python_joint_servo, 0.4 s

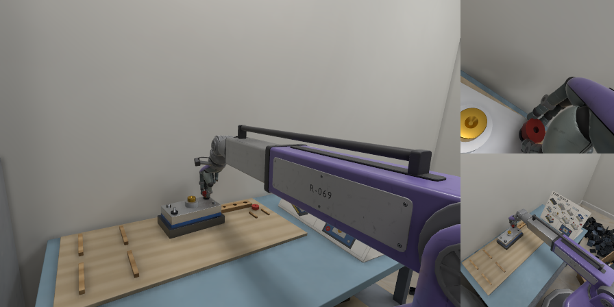R joints -8 87 208 2 -50 -2, 835 137 107, -1 1 -100, 98 18 -1, 23, tips 15 28 121, 24 65 123, 6 66 122, -8 29 70, -16 30 60. Torso joints 709. Base. Camera -63 308 473, 94 -27 -23, -27 -96 4
arm.servo_j([-0.146, 1.513, 0.208, 0.036, -0.879, -0.043])
arm.gripper.move(0.023)
arm.move_thumb(0.015, 0.028, 0.121)
arm.move_index(0.024, 0.065, 0.123)
arm.move_middle(0.006, 0.066, 0.122)
arm.move_ring(-0.008, 0.029, 0.070)
arm.move_little(-0.016, 0.030, 0.060)
torso.move(0.709)
base.move(0.000, 0.000, 0.000)

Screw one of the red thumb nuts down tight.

arm.servo_j([-0.279, 1.516, 0.242, -0.575, -1.200, 1.134])
arm.gripper.move(0.008)
arm.move_thumb(0.018, 0.046, 0.115)
arm.move_index(0.022, 0.053, 0.120)
arm.move_middle(0.006, 0.056, 0.118)
arm.move_ring(-0.008, 0.028, 0.066)
arm.move_little(-0.017, 0.031, 0.057)
